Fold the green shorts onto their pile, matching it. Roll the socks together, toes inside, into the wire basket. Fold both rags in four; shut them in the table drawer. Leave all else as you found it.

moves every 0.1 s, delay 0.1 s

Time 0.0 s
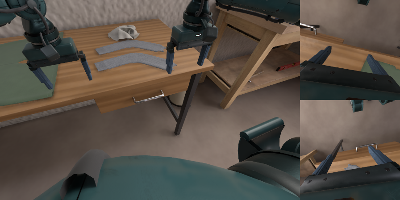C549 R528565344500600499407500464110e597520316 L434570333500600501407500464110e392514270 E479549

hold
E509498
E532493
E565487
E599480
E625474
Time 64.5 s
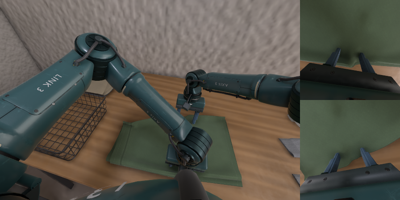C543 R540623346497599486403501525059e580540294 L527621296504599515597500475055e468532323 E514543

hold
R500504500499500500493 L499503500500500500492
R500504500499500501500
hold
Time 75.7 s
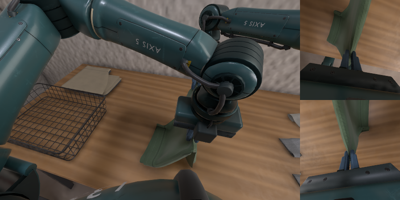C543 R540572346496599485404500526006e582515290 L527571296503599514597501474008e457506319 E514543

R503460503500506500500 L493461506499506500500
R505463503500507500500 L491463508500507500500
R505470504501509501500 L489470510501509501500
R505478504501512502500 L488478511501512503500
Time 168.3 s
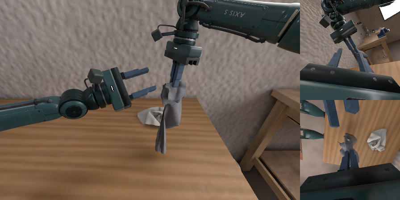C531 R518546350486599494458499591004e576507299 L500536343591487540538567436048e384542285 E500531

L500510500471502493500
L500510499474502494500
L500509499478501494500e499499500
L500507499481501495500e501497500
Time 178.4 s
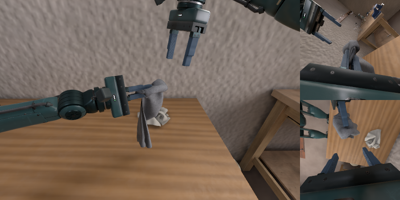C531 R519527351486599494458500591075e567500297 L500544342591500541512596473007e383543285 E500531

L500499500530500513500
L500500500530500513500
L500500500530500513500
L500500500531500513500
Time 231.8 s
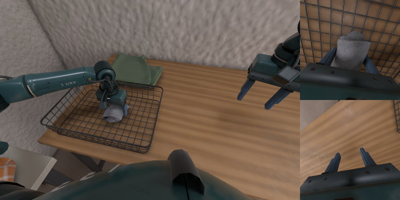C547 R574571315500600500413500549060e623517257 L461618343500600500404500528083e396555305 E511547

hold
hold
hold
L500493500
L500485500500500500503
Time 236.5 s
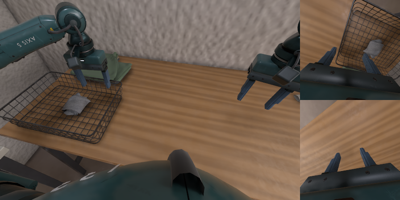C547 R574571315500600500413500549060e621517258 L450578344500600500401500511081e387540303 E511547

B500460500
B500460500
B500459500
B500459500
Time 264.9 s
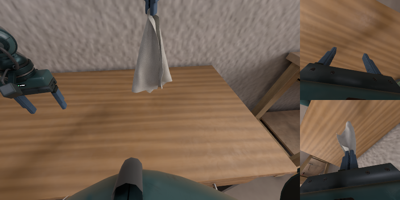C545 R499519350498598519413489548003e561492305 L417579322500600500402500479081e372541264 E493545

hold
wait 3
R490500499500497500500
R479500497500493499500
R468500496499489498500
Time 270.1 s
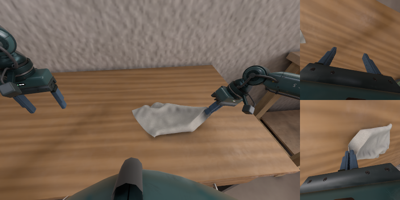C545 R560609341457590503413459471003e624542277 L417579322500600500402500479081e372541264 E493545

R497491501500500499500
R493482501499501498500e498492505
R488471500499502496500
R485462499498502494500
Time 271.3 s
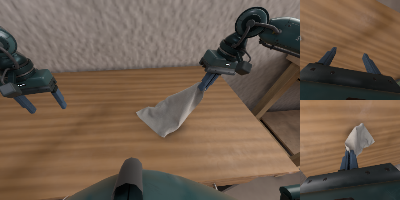C545 R543572340475597502405476481003e615530291 L417579322500600500402500479081e372541264 E493545

R476462493498513498500
R476462492498512498500
R475463490498512497500
R475463489498512497500
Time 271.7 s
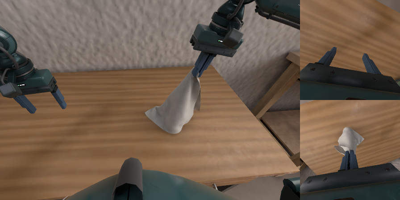C545 R533556337480598503402480499003e607520297 L417579322500600500402500479081e372541264 E493545

R474464488498513497500
R474465487498513498500
R473466486498514497500e473471505
R474469486498515497500e473471503
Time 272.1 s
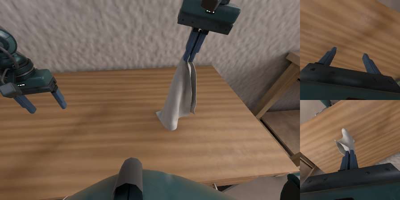C545 R522540332485599504403484517003e596510302 L417579322500600500402500479081e372541264 E493545

R476475487498515497500
R480483488498515497500
R483489489499516498500
R485492489499516499500
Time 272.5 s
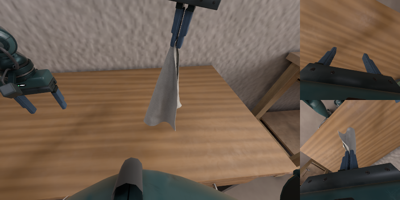C545 R512530327490599503408490539003e585500303 L417579322500600500402500479081e372541264 E493545

R486493489499516500500
R486494489499516500500
R486495489499516500500
R486495489498516499500
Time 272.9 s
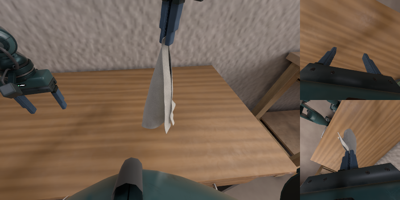C545 R506527322493600504420492559003e580495302 L417579322500600500402500479081e372541264 E493545

R487495489498516499500
R488495489499516500500e489487494
R488496489499516500500e490487493
R489496489499516500500
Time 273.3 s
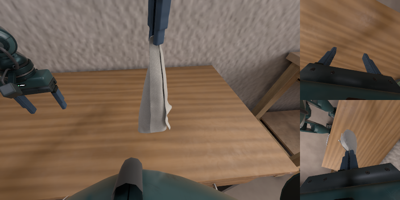C545 R500525317495600503436494577003e575490301 L417579322500600500402500479081e372541264 E493545

R489497490499516499500
R490497490499516499500
R491497491499516500500
R492497491499516500500
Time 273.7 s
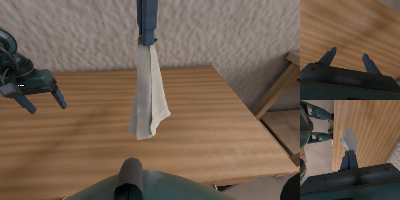C545 R496523313497600503456496590003e570486299 L417579322500600500402500479081e372541264 E493545

R493498492498516499500
R493498493498516499500
R494498494499515500500
R496498495499516500500
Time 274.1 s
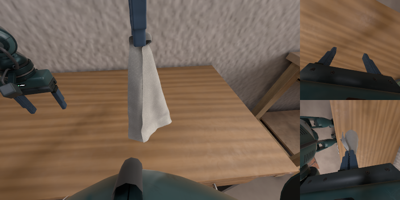C545 R493522310499600501478498597003e566483297 L417579322500600500402500479081e372541264 E493545

R498499496499516499500
R498500497499516499500e496493493
R498504498499516500500
R500508499499516500500
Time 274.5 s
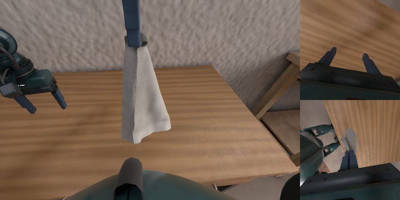C545 R491522308500600500501500600003e565480294 L417579322500600500402500479081e372541264 E493545

R501516500500516500500
R501523502500515500500
R505532507500509500500
R511538513500504500500e512511509
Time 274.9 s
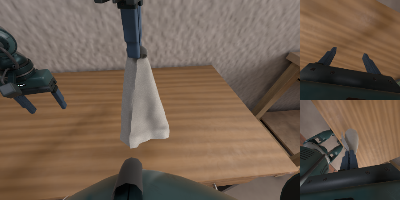C545 R491528308500600500524500597003e565480294 L417579322500600500402500479081e372541264 E493545

R517538518e516514509
R520535521e518516510
R522534523e519517510
R522533524e518517509
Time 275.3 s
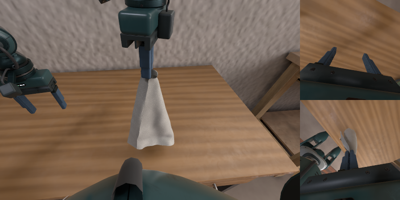C545 R498543315500600500527500596003e572486298 L417579322500600500402500479081e372541264 E493545

R522533525e517518509
R522533525e515519508
R521533524499500501500e515520508
R520533524498500502500e515521508
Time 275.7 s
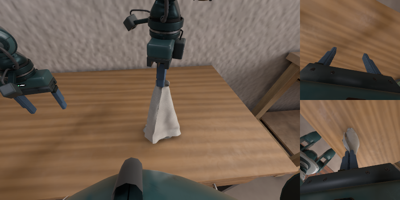C545 R507558325500600500527500596003e579494302 L417579322500600500402500479081e372541264 E493545

R520534524498500502500e514521507
R520534524498500502500
R520533525498500502500
R521532525498500502500
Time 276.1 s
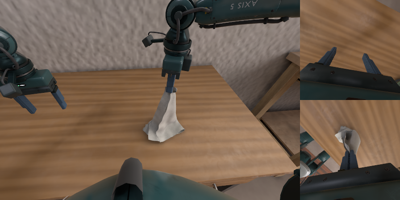C545 R515572335497600496527504596003e585502305 L417579322500600500402500479081e372541264 E493545

R521532525497500502500
R521532525497500502500
R522532525497500502500
R522531525497500503500
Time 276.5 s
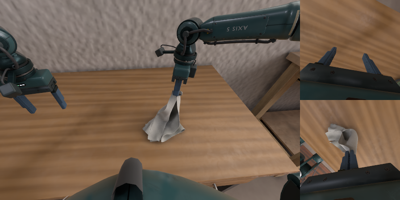C545 R524586345494600492527509596003e588512308 L417579322500600500402500479081e372541264 E493545

R522530525496500504500
R522530526496500504500
R523529526495500504500
R523528524495500504500
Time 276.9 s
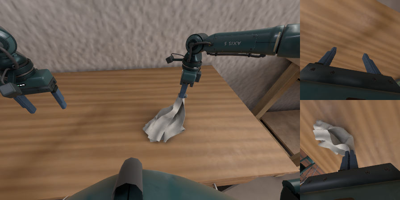C545 R534599356489598486526516595003e589523310 L417579322500600500402500479081e372541264 E493545

R519523520497500503500
R513516514498500502500
R507508508
hold
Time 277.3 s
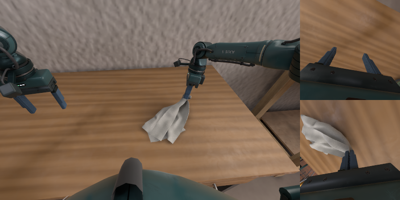C545 R542608364485597481525523594003e587532312 L417579322500600500402500479081e372541264 E493545

hold
hold
hold
hold
L509501499500497500497
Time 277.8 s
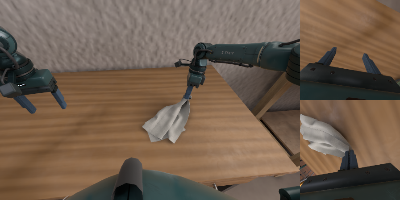C545 R543609365485597480525523594003e586532313 L417579322500600500402500479081e372541264 E493545

L521501498500493500493
L534502497500489500500
L541504497500485500497
L545505496500484500500
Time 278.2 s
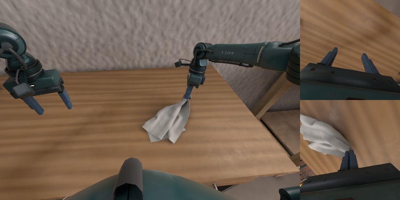C545 R543609365485597481525523594003e586532313 L425579322500600500404500470074e374542268 E493545

L545505496500484500496
L545506497500483500500e520497526
L544507497500483500497e522492526
Re499497500 L543506497500484500500e523495525
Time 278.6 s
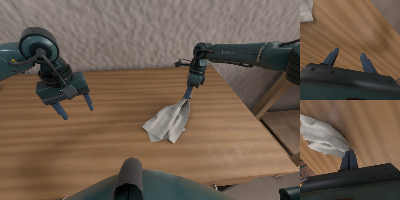C545 R543609365485597481525523594003e586532313 L444582320500600500414500449067e382543279 E493545

L542507497500484500496e525501524
L542507498501483500500
L541508498501483500497
L541508498500484499500
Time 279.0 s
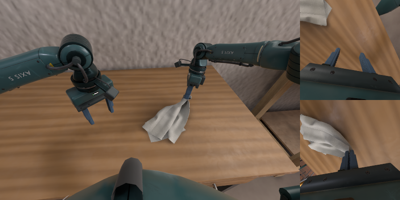C545 R542609365485597481525523594003e586532313 L462585319499600500429499430060e393542290 E493545

L540509498500484499497
L540509499500484500500
L539509499500484500497
L539510499501483500500
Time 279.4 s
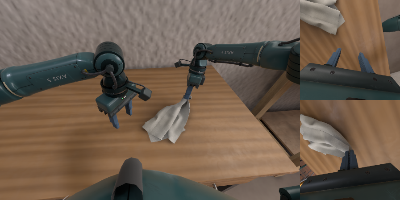C545 R543610365485597481525523594003e586532313 L479589318500600500447499415054e407544298 E493545

L538511499501483499497
L537512499500484499500
L536512500500484500500
L536513500501484500500
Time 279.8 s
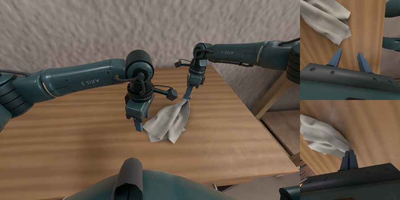C545 R543609365485597481525523594003e586532313 L495593317500600500469500405048e421547303 E493545

L536514500501484500495
L535515500500484499500
L534515500500484499500
L527513500501487500500
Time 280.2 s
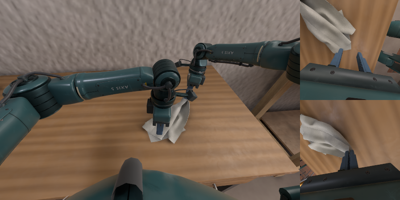C545 R543609365485597481525523594003e586532313 L510599317500600500493500400043e436550305 E493545

L519509500501491500500
L510504501500495499500
hold
hold
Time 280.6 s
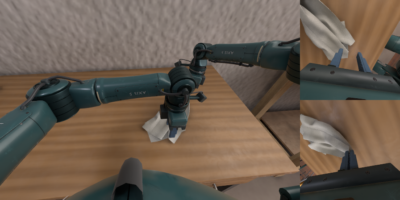C545 R542609365485597481525523594003e586532313 L519603317500600500507500400043e444552305 E493545

hold
L503504499
L506508499500500500497
L510514498
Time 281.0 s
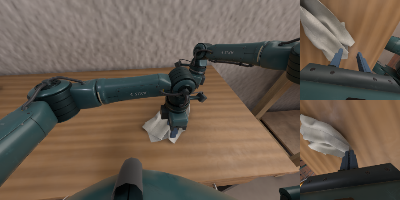C545 R543609365485597481525523594003e586532313 L520604317500600500507500400042e444552305 E493545

L511518498
L510520498501501500500
L507521499
L504523500
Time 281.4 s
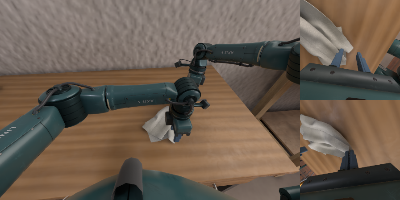C545 R543610365485597481525523594003e586532313 L524611316500600500507500400040e449555304 E493545

L501523500
L500518500
L500513500
L500507500
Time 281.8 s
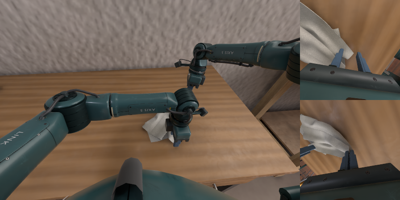C545 R543609365485597481525523594003e586532313 L524620316500600501507501400040e450559302 E493545

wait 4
L500501500
L500502500
hold
L500502500
L500502500499500500490
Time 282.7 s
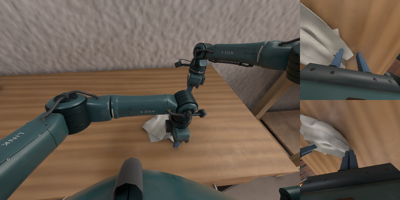C545 R543609365485597481525523594003e586532313 L524621317500600501507501400040e450560302 E493545

hold
hold
L500503499500500500497
hold
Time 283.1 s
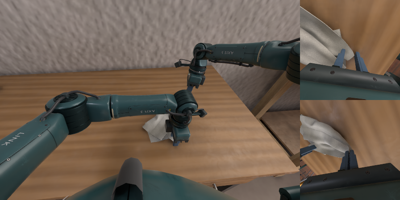C545 R543610365485597481525523594003e586532313 L524621317500600501507501400028e450560302 E493545

hold
L500502499499500501490
L500503499499500501490
L500503499499500500500
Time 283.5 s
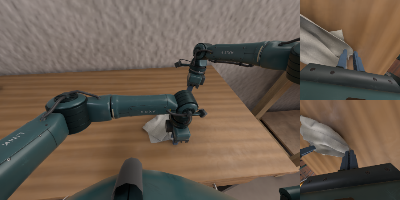C545 R543610365485597481525523594003e586532313 L524621317500600501507501400018e450560302 E493545

hold
L500503499499500500491
hold
hold
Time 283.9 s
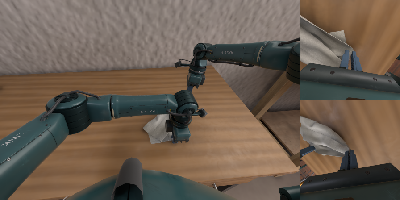C545 R543609365485597481525523594003e586532313 L524621317500600501507501400008e450560302 E493545

hold
L500503498499500500495
hold
hold
L499503499
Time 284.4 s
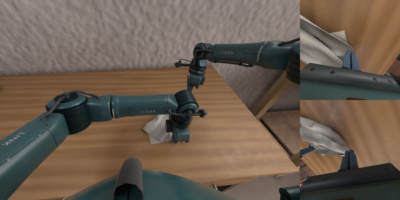C545 R543609365485597481525523594003e586532313 L524621317500600501507501400002e450560302 E493545

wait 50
R500498500 L499499499
R500495500 L498494500
R500491500501501499500 L498486501
R500489500502501499500 L498480501
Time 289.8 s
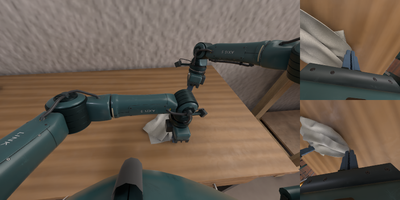C545 R542609365485597481525523594003e586531313 L524620316500600500507500400002e450559302 E493545

R500488499502500498500 L498477501
R501488499502500498500 L498478501
R500490499 L499481501499499500500
R500493499 L499487500
